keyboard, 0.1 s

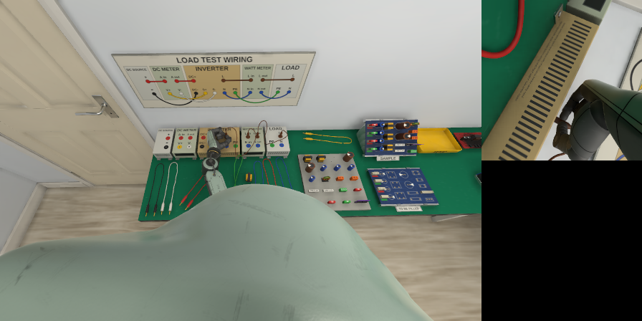R -72 813 604, 67 26 70, -73 3 69, 0, tips 22 44 128, 25 66 131, 8 54 75, -14 52 67. Base. Head 15 61. Camera 889, 0 88 48, 100 0 0

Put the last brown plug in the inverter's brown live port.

-
